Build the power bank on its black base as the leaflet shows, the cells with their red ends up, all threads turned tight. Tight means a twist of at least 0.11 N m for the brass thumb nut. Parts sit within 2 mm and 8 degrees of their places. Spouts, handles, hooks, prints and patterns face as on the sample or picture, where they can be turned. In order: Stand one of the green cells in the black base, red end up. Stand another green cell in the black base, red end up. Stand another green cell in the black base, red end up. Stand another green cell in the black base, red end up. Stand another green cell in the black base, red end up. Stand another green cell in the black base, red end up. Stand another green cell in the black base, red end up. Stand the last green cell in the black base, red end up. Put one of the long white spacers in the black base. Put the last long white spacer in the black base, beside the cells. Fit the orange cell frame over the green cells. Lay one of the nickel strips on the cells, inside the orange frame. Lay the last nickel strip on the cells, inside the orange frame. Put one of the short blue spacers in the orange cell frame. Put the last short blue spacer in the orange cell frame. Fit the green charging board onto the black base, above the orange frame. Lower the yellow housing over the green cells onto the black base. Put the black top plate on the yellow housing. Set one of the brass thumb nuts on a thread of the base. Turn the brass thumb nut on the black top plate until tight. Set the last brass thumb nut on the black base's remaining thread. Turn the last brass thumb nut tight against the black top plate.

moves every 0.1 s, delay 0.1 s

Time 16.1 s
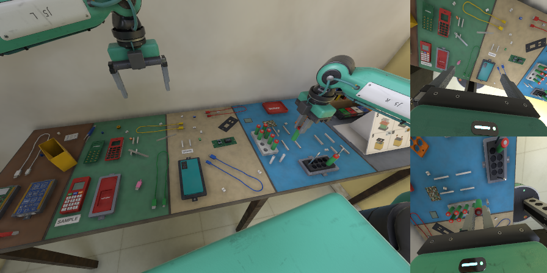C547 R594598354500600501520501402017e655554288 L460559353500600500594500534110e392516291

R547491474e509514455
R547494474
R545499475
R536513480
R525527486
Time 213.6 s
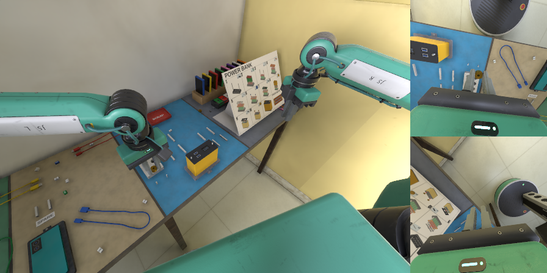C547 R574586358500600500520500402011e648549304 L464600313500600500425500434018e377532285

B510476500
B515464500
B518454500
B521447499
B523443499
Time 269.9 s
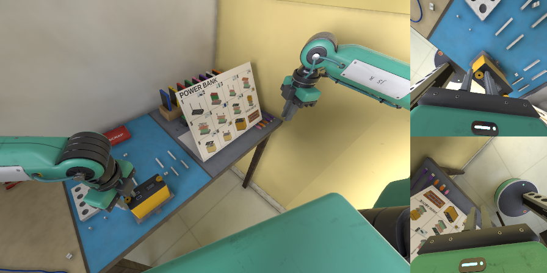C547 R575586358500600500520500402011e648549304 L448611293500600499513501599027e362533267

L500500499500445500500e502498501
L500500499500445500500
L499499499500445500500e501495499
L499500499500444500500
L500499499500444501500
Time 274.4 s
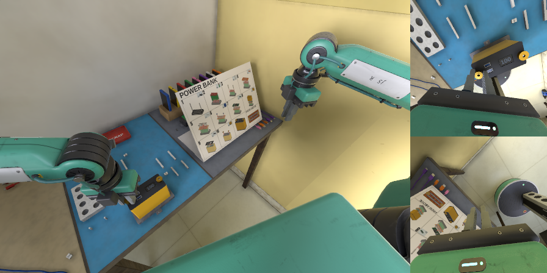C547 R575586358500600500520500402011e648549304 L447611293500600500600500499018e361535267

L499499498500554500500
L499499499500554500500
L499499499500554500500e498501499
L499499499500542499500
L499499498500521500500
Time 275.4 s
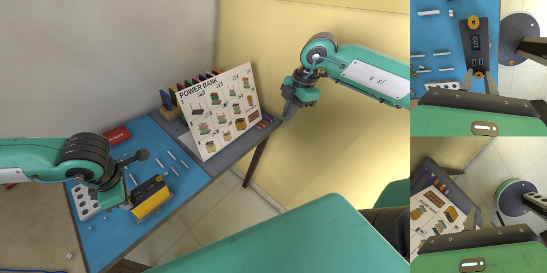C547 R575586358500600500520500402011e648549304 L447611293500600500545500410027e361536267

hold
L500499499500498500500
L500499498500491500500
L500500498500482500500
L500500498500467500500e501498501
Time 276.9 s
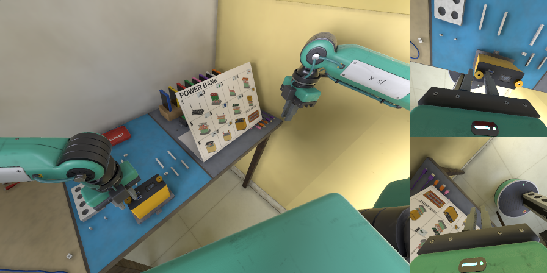C547 R575586358500600500520500402011e648549304 L448611293500600499561501579027e362534268

L500500499500445500500e500497500
L499500499500445500500
L499499499500445500500
L499499499500444500500e500497499
L500499499500444500500
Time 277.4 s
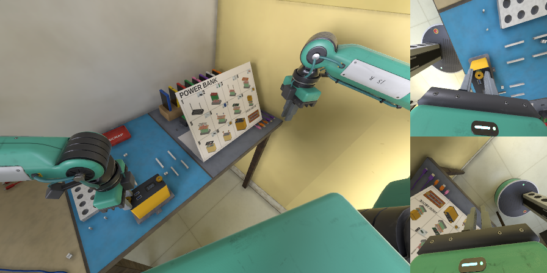C547 R575586358500600500520500402011e648549304 L448611293500600499464501593027e362533267

L500499499500445500500
L500500499500445500500e500498500
L499500499500445500500
L499499499500445500500e502497500
L499499499500444500500
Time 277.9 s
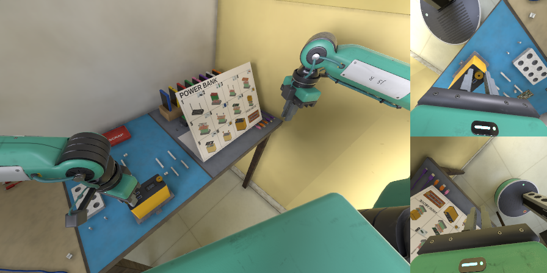C547 R575586358500600500520500402011e648549304 L448611293501600500402501517027e362532267

L499499499499444500500e502496500
L499500499499445500500
L500500499500445501500
L500500498500444501500e502497502
L499499499500448500500
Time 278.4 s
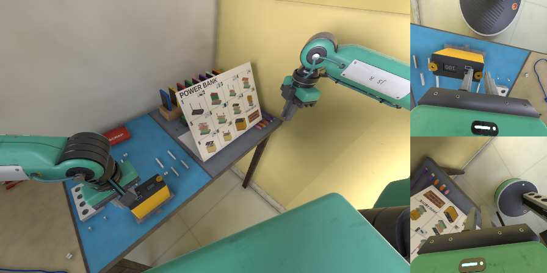C547 R575586358500600500520500402011e648549304 L448611293500600500435500424027e363530267

L499499499500468500500
L500499499500488500500
hold
hold
L499500498500501500473
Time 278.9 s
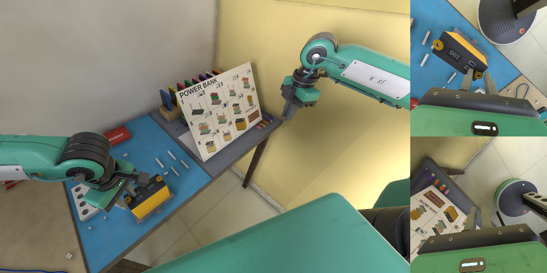C547 R575586358500600500520500402011e648549304 L448611293500600500469500405027e363529267

hold
hold
hold
L499499499500502500500
L499499499500514500500
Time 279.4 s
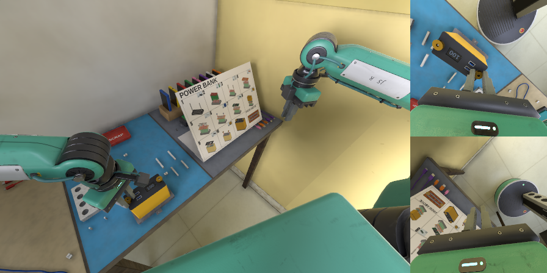C547 R575586358500600500520500402011e648549304 L448611293500600500468500405018e363530267

L499499499500529500500e499501500
L500499499501542500500
L500499499501550499500e499502499
L500499499500553499500
L500499499500554499500
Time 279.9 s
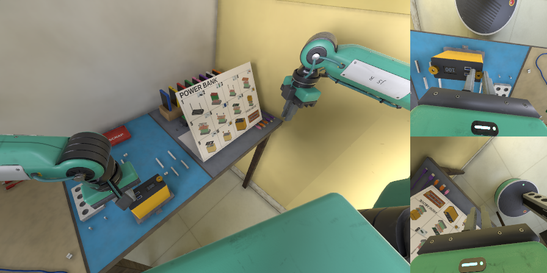C547 R575586358500600500520500402011e648549304 L448611293500600499416500446018e363530267

L500499498501554499500e499502499
L500499498501554499500
L500499498500554499500
L500499499500555499500e500502500
L500499498500555499500
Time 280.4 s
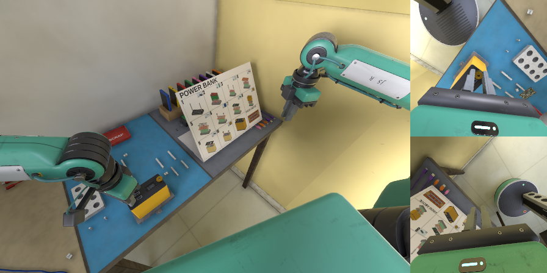C547 R575586358500600500520500402011e648549304 L448611293500600499409501542018e362532267

L500499498500554499500
L500499498500554499500e499504500
L500499498500554499500
L500499498500554499500
L500499498500555499500e499501499
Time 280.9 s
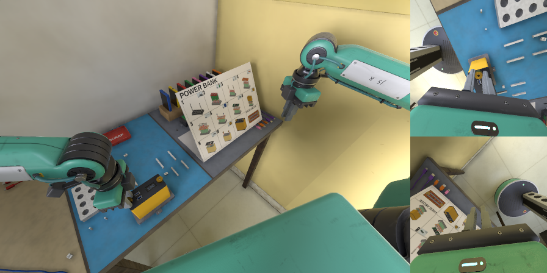C547 R575586358500600500520500402011e648549304 L448612293500600499487501599018e362533268

L500499498500555499500
L500499498500554500500
L499499498500554500500e499503500
L499499499500554499500
L499499499500554499500e499502499
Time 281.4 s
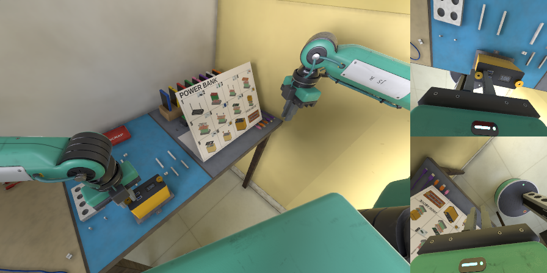C547 R575586358500600500520500402011e648549303 L448611293499600499577501564018e362534268

L499499498501554499500
L499499498501555500500e498502499
L499499498500555500500
L499499498500554500500e500501500
L499499498500554500500
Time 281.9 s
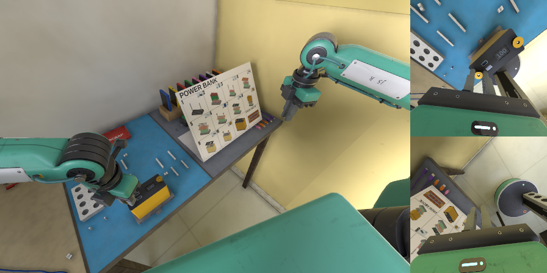C547 R575586358500600500520500402011e648549304 L448612293500600500595500469018e361536267

L499499498500554500500e498501499
L499499498500551500500
L499499498500532500500
L499499498500512500500
hold
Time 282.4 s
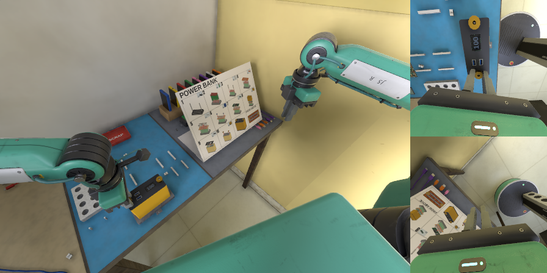C547 R575586358500600500520500402011e648549303 L448612293500600500545500411018e361537267

hold
L499499498500499500510
L499499498500499500509
hold
hold
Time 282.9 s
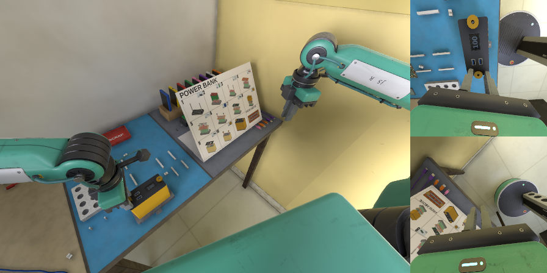C547 R575586358500600500520500402011e648549304 L447611293500600500545500410027e361537268

L500499499500499499500
L500500499500492500500
L499500499500482500500e501498500
L499500499500466500500
L499499499500452500500
L500499499500446500500e502496501
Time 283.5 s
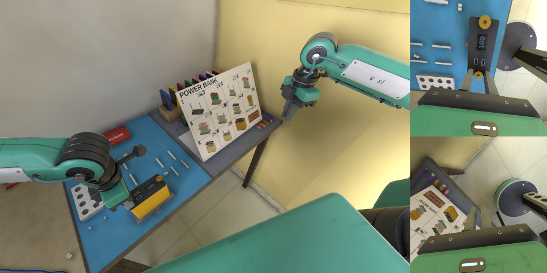C547 R575586358500600500520500402011e648549304 L447611293500600499568500426027e361536267

L500500498500445500500
L500500498500445501500
L499500498500444500500e501500500
L499499499500444500500
L500499499500445500500
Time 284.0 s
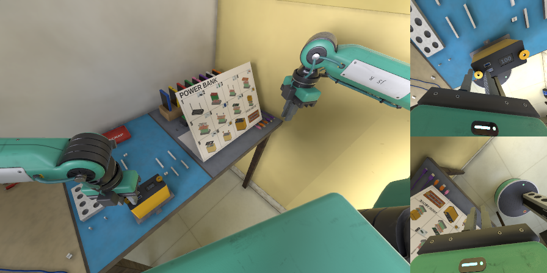C547 R575586358500600500520500402011e648549304 L448612293500600499598500519027e361535268

L500499499500445500500e502498501
L500500499500445500500
L500499499500445500500e501497500
L500499499500444500500
L499499499500444500500e502498500
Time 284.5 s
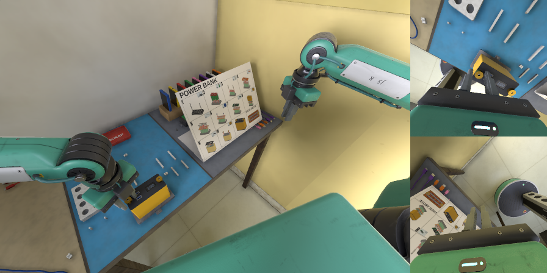C547 R575586358500600500520500402011e648549304 L448612293500600499535501594027e362534268

L499500499500445500500
L499500499500445500500e502497500
L500499499500445500500
L500499499500444500500
L500500499500444500500e500499500
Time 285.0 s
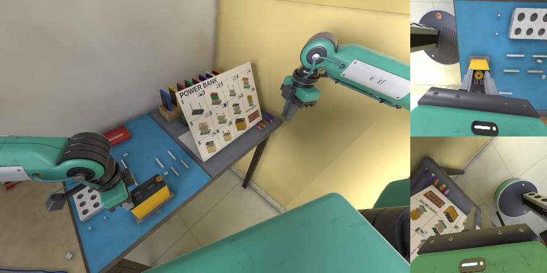C547 R575586358500600500520500402011e648549304 L448611293500600499438501578027e362533267

L499500499500445500500
L499499499500445501500e500495500
L499499499500445500500
L500499499500445500500
L499500498499444500500e501497500
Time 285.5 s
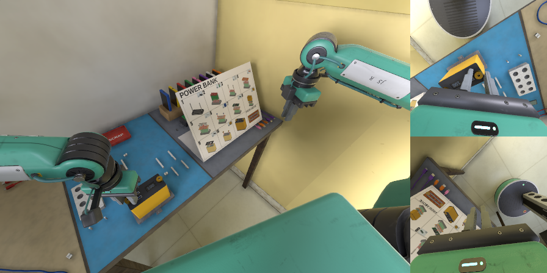C547 R575586358500600500520500402011e648549304 L448611293501600500401501487027e362531267

L499500499499444500500
L499499499500445501500
L500499499500449501500e502497502
L500499499500467500500
hold
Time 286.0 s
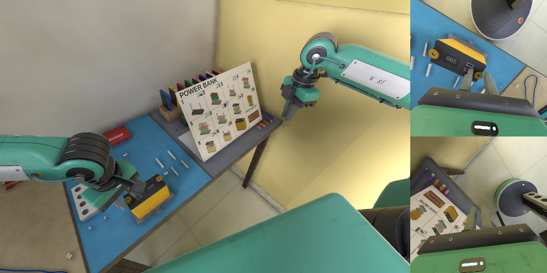C547 R575586358500600500520500402011e648549304 L448611293500600500458500409027e363530267

hold
hold
L499500498500500500473
hold
hold
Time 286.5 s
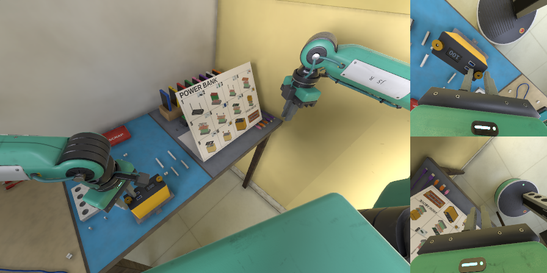C547 R575586358500600500520500402011e648549304 L448612293500600500468500405018e363530267

hold
L500499499500508500500
L500499499500522500500
L500499499501536500500e499501500
L500499499501546499500
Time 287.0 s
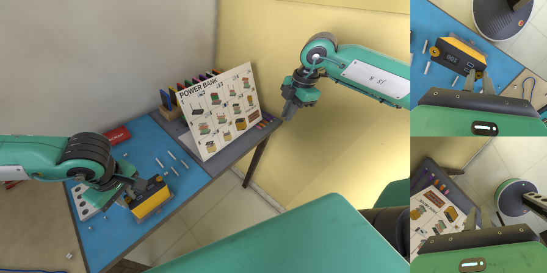C547 R575586358500600500520500402011e648549304 L448611293500600499449500414018e363530268

L500499499500552499500e498502499
L500499499500554499500
L500499498501554500500
L500499498501554499500e499503499
L500499499500554499500
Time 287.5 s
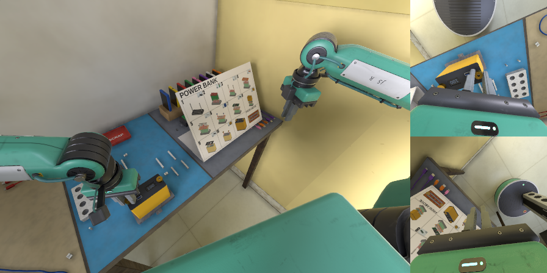C547 R575586358500600500520500402011e648549304 L448612293500600499400500493018e362532268

L500499499500554499500e500501500
L500499498500554499500
L500499498500554499500
L500499498500554499500e500502500
L500499498500555499500
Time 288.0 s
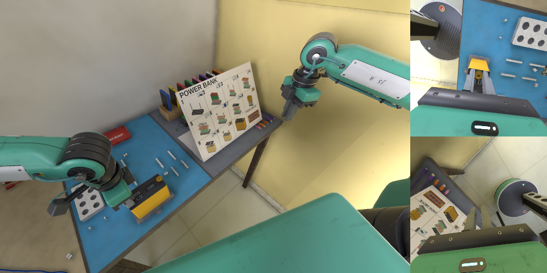C547 R575586358500600500520500402011e648549304 L448612293500600499441501581018e362533268

L500499498500555499500
L500499498500554499500e498503499
L500499498500554499500
L500499498500554499500
L499499498500554500500e499502500
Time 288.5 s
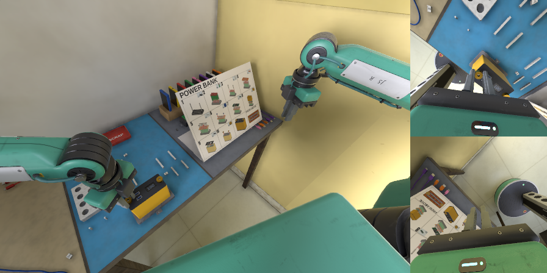C547 R575586358500600500520500402011e648549304 L448612293500600499537501593018e362534268

L499499498500554500500
L499499498500554499500e500502499
L499499498500554499500
L499499498500555499500e500500499
L499499498501555500500
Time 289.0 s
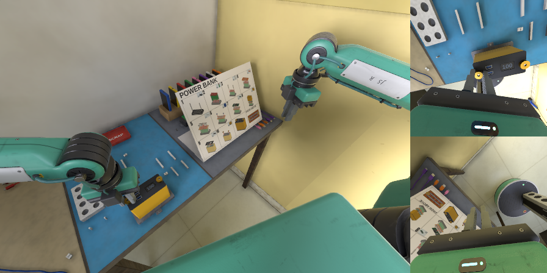C547 R575586358500600500520500402011e648549303 L448612293500600499598500519018e361535267

L499499499501554500500
L499499499500554500500
L499499498500554500500e498501499
L499499498500554500500
L500499498500542500500
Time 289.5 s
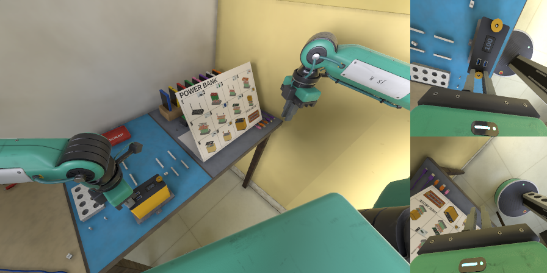C547 R575586358500600500520500402011e648549303 L448612293500600500568500427018e361536267

L499499498500521500500
hold
hold
L500499498500500500510
L500499498500500500509
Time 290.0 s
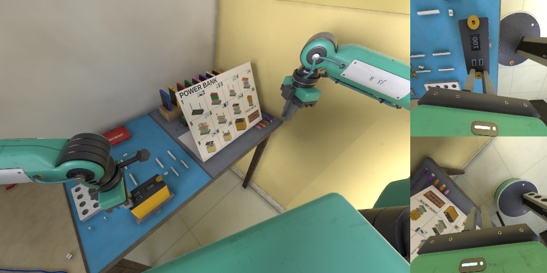C547 R575586358500600500520500402011e648549304 L447612293500600500545500411018e361537267

L499499499
hold
L499499499500498500500
L500500499500491500500e499498500
L500500499500482500500
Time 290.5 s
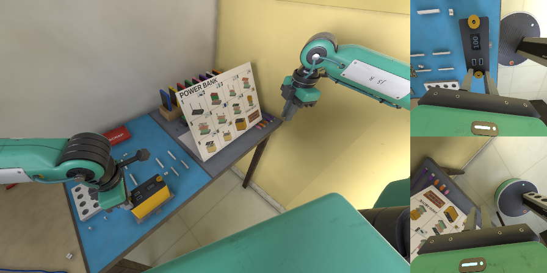C547 R575586358500600500520500402011e648549304 L447612293500600500547500412027e361537267

L500500499500466500500
L499500498500452500500e500497499
L499499498500446500500
L500499498500445500500
L500499499500445500500e501499501
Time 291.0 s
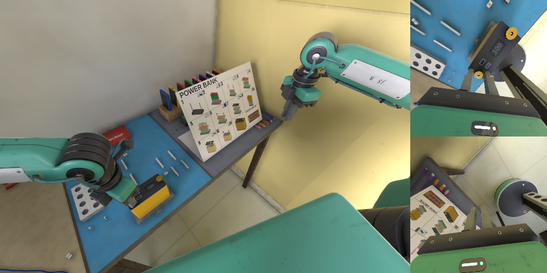C547 R575586358500600500520500402011e648549304 L448611293500600499595500469027e361535267

L499500499500445500500
L499499499500444500500e502497500
L500500498500444500500
L500499499500445500500
L500499499500445500500e502498501
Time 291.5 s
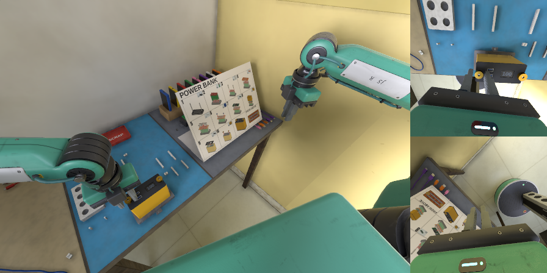C547 R575586358500600500520500402011e648549304 L448612293500600499576501565027e362535268

L500499499500444500500
L500500499500445500500
L499500499500445500500e500497499
L499499499500444500500
L500499499500445500500
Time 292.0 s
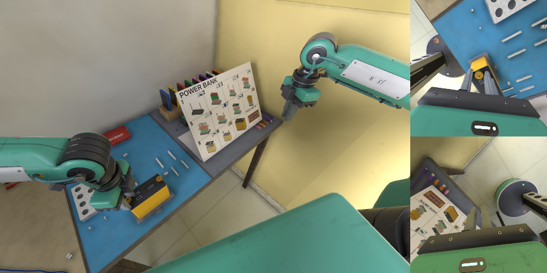C547 R575586358500600500520500402011e648549304 L448612293500600499483501599027e362534268

L500500499500445500500e502498501
L499500499500444500500
L499499499500444500500
L500499499500445500500e500498500
L500499499499445500500
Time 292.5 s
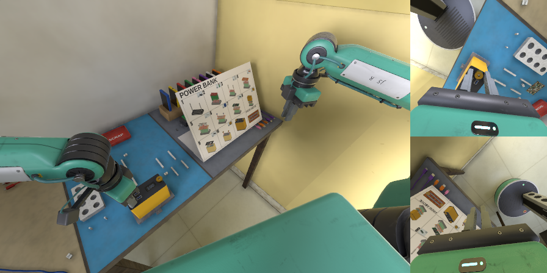C547 R575586358500600500520500402011e648549304 L448612293501600499407501536027e362533267

L499499499499445500500
L499500499500445501500e501498501
L499500499500445501500
L500499499500444500500e501497500
L499499499500444500500
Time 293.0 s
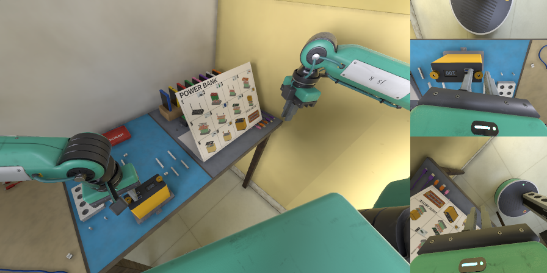C547 R575586358500600500520500402011e648549304 L448612293501600499420500439027e362532267

L499499498500448501500e502496501
L499500498500468500500
L500500499500488500500
hold
hold
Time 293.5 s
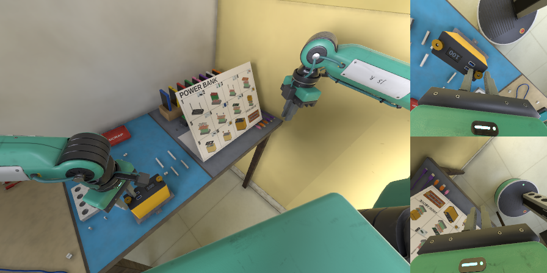C547 R575586358500600500520500402011e648549304 L448612293500600500469500405027e362530267

L499499499500501500473
hold
hold
hold
L500499498500502500500
L500499498500514500500
